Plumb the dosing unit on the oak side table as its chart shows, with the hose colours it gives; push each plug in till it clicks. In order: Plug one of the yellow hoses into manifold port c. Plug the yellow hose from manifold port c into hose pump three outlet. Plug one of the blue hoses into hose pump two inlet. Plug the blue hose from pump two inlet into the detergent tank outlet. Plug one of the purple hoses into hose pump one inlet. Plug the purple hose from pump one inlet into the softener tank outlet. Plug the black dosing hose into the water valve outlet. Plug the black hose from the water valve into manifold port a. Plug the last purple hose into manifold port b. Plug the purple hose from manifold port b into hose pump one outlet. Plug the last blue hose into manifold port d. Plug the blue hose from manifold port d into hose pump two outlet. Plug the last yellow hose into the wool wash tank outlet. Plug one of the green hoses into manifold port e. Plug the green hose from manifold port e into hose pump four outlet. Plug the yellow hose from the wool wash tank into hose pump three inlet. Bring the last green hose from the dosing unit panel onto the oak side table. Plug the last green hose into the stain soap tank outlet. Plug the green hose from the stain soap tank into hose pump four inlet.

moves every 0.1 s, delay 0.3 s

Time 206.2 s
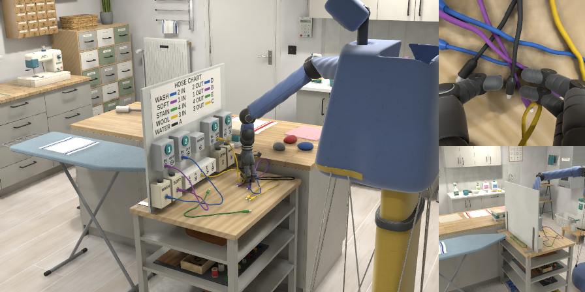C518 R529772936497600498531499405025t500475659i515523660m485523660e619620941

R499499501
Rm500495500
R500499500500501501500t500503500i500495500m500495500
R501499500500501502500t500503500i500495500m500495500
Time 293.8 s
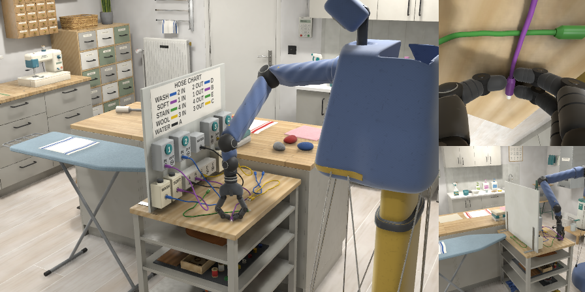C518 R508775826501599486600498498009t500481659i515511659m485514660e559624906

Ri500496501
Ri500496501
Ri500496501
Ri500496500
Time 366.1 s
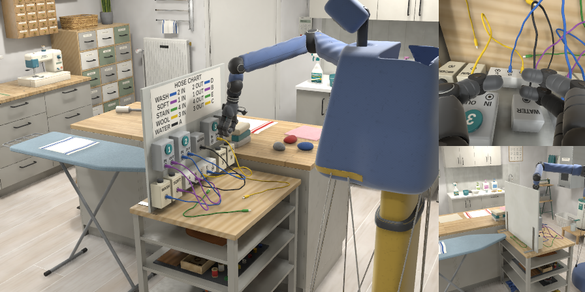C518 R508699919484598509452500412026t500475659i515524660m485523660e623588942

R526516539e527511505
R521525536500500499500e520514504
R516534530e509516502
R511540525
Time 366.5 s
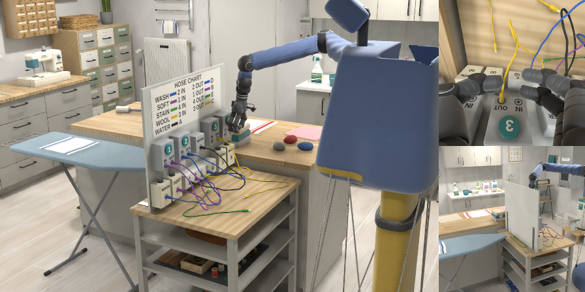C518 R520701937485599508452500412026t500475659i515524660m485523660e638590945

R507545518501500499500
R502547513
R497550506500500500500e483524499
R493550501
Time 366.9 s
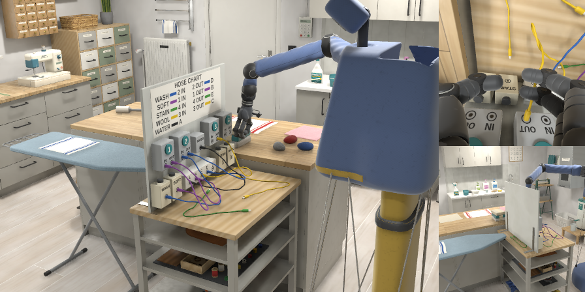C518 R526717950486599507452500412026t500475659i515524660m485523660e639597946

R489548496500499500500
R489545494
R490535494e479520495
R493525495e484513496
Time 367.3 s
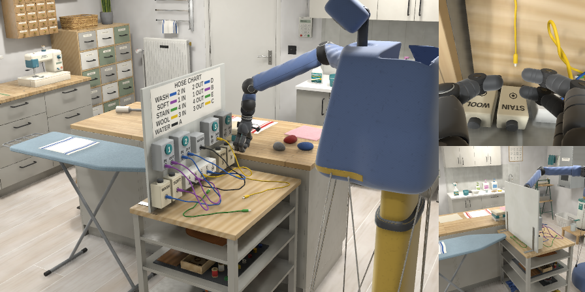C518 R525739954488599507453500412026t500475659i515524660m485523660e631607945

R497512496e492509498
R500503497
hold
R500497498500500500500
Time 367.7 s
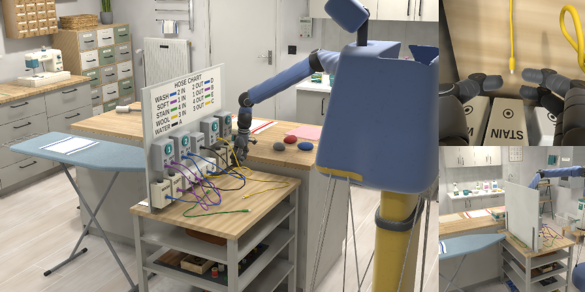C518 R521754953488599507453500412026t500475659i515524660m485523660e625613943

hold
R500500499
R500508499500498500500
R501518499499496500500
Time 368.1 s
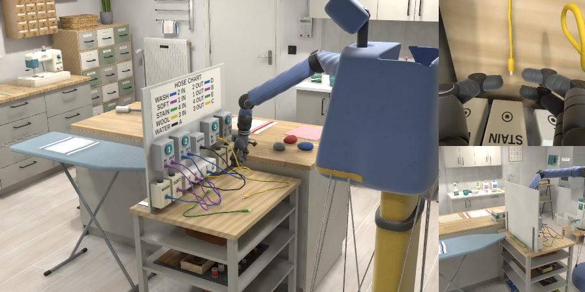C518 R521754952488599507453500412026t500475659i515524660m485523660e625613943

R501528500499494500500
R501532501499493501500
R502529500499494501500
R502522499e491513496
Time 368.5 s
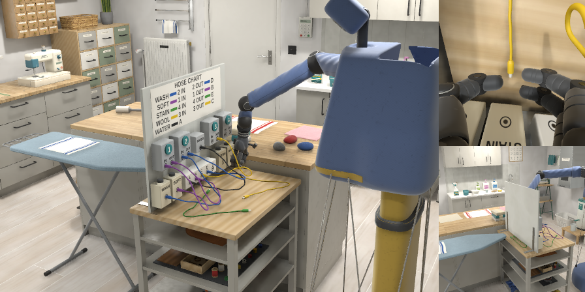C518 R521758952488599506456500410026t500475659i515524660m485523660e624615943

R501515499
R500510498
R501505499
hold
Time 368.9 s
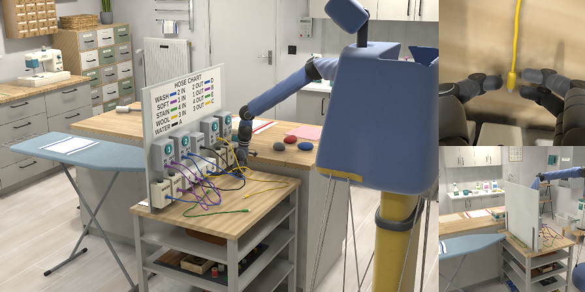C518 R521772953487599503463498407026t500475659i515524660m485523660e620623941

Ri500500501
hold
Rt500504500i500497501m500496500
R500500499t500505500i500496501m500495500
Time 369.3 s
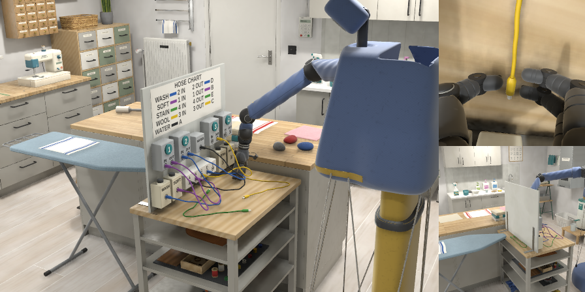C518 R521774953487599503463498407026t500475659i515523659m485523660e620624941

R500502499i500496501
Rt500504500i500496501m500495500
R501501500i500496501m500495500
Rt500503500m500495500
Rt500503500i500497501m500495500
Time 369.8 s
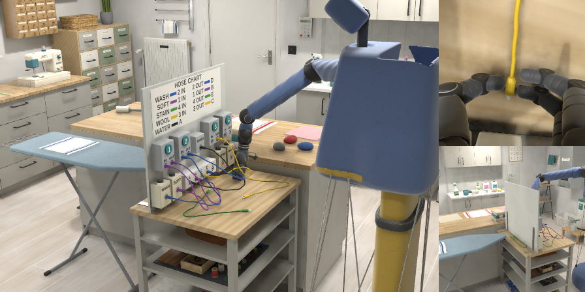C518 R521774953487599503463498407016t500480658i515519659m485518660e619624940

Rt500498500i500497501m500501500
Ri500497502m500501500
Ri500497502
Ri500497502
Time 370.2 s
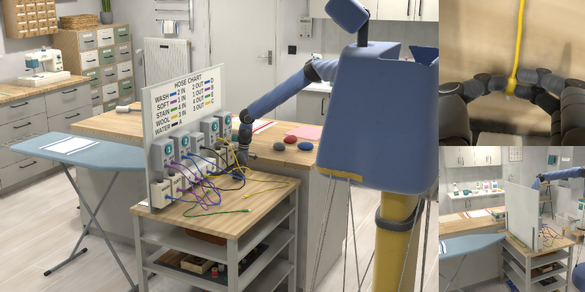C518 R521775953487599503463498407010t500483658i515515658m485514660e619624940

Ri500497502
Ri500497502
Ri500497502
Ri500497502
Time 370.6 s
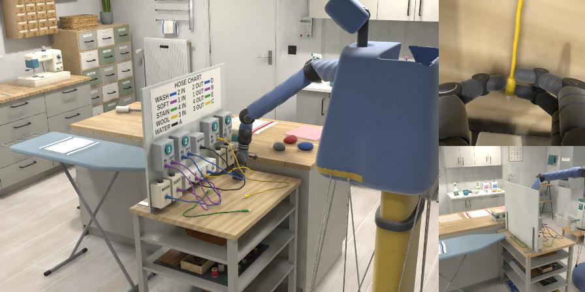C518 R521775953487599503463498407011t500480658i515512658m485515660e619624940

Ri500497502
Ri500496502
Ri500496501
Ri500496501
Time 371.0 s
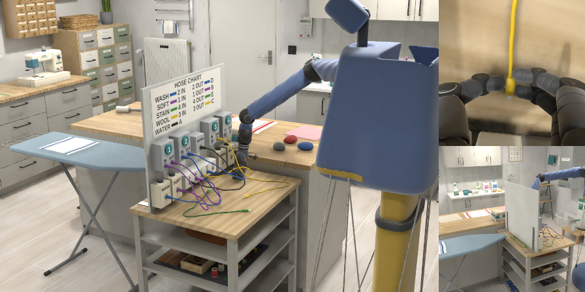C518 R521774953487599503463498407010t500480658i515509659m485515660e619624940

Rt500502500i500501501
Rt500507498i500498499m500496498
Rt500511495i500494497m500492496
Rt500514493i500490495m500489494
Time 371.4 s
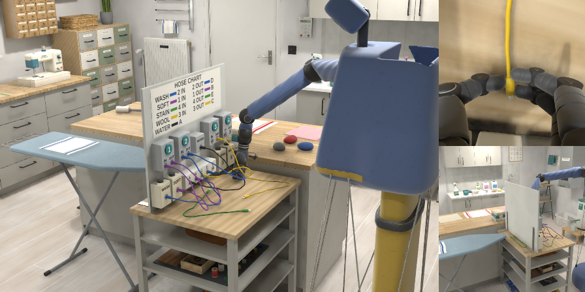C518 R521774953487599503463498407009t500479658i515507659m485515660e619624940

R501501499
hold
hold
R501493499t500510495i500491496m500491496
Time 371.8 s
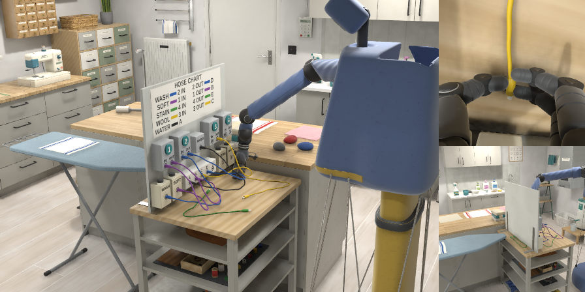C518 R521775953487599503463498407004t500484657i515507658m485513659e619624940

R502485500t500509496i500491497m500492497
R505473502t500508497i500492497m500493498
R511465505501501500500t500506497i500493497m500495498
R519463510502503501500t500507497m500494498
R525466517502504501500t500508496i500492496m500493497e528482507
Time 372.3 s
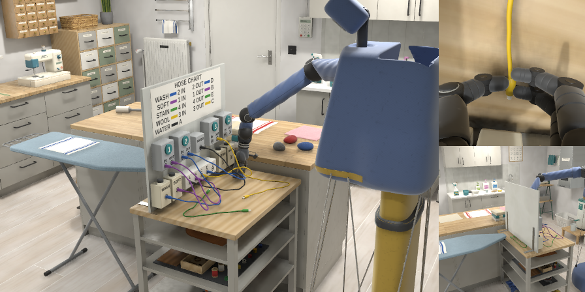C518 R521771953487599503463498407004t500484657i515508660m485513659e622621942

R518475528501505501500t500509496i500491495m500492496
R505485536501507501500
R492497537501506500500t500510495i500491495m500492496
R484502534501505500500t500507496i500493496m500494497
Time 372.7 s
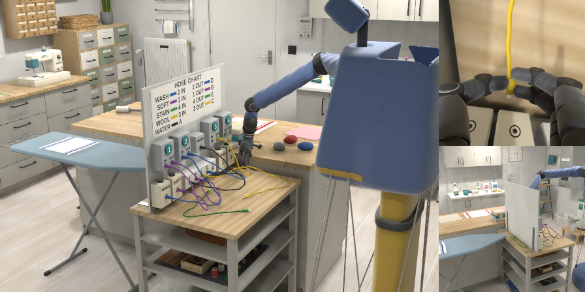C518 R529756960485599506459500409004t500484658i515507661m485513660e634613945

R482504524m500493497
R486503515
R492500506t500508496i500492496
Rt500507496i500493496m500494497
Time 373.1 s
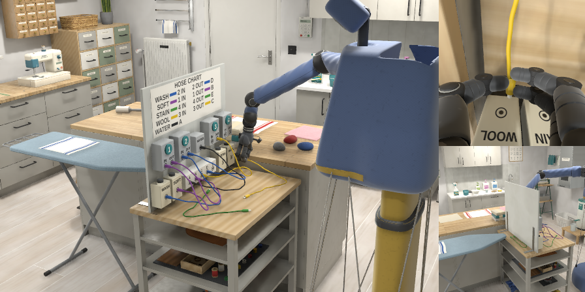C518 R525756975485599508451500413003t500484658i515507661m485513660e628615943

hold
hold
hold
hold
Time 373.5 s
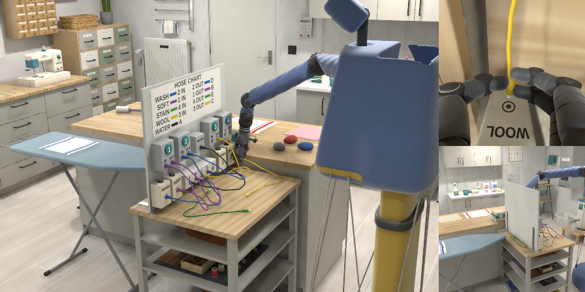C518 R523757978485599508451500413003t500484659i515507661m485512660e626616943

R499498499
Re495501498
hold
R500498498
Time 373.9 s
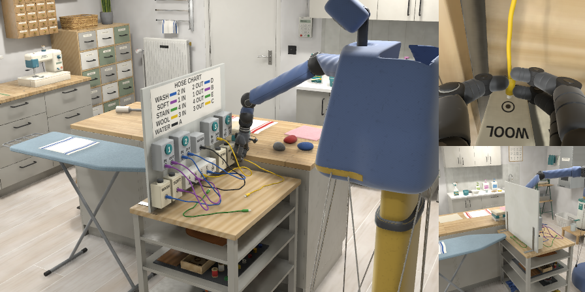C518 R522757978485599508451500413003t500484658i515507661m485512660e625616943

hold
hold
R497496501501500502500
R493494504
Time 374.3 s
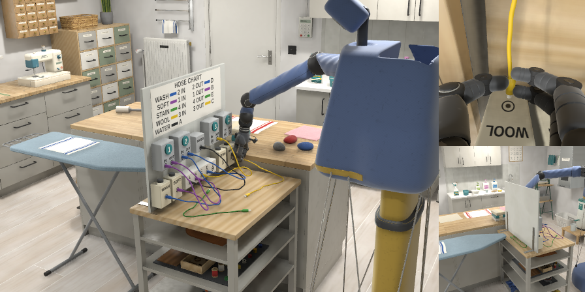C518 R522757978485599509451500413004t500484658i515507661m485513660e625616943

R492495505501499502500
R492497503
R495499503
R495498502
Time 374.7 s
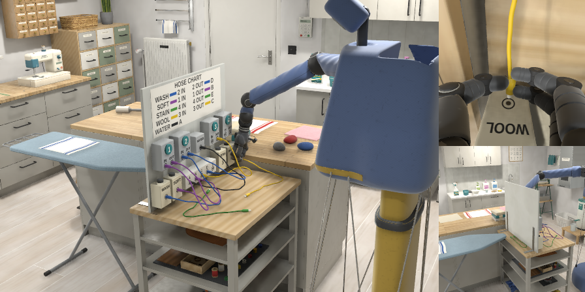C518 R520756980483598509452500413004t500484658i515507661m485513660e624616943

R496498501
R497497501
Rt500509496i500491495m500493497
R498498500t500510495i500490494m500492496
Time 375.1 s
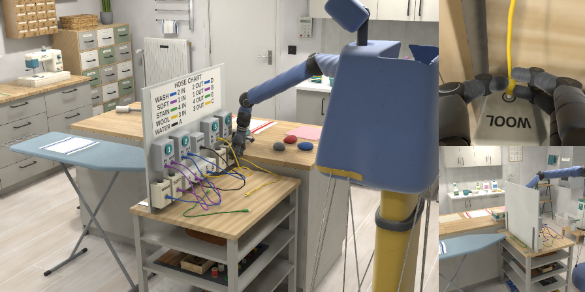C518 R517756981482598509452500412004t500484658i515508661m485512660e622617942

hold
hold
hold
hold
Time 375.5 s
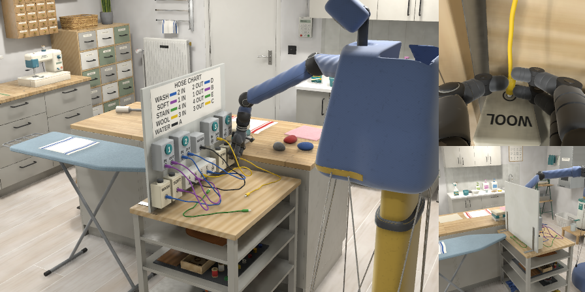C518 R517756981482598509452500412004t500484658i515508661m485513660e622617942

R496498501t500515491i500486491m500487493
R494498502t500521487i500481488m500483490
R494498502i500481487m500482489
R492497502
R491497503t500521486
R490497504
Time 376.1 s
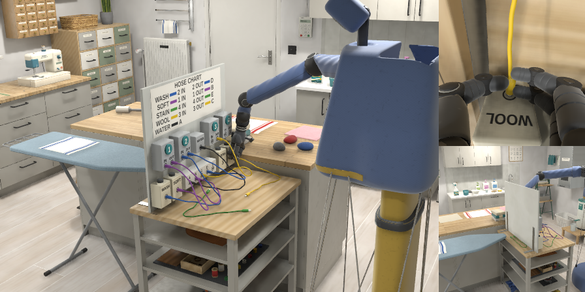C518 R516756982482598509452500412003t500484658i515507661m485513660e621617942

Rm500481489
hold
hold
R497498500t500518488i500485490m500484490
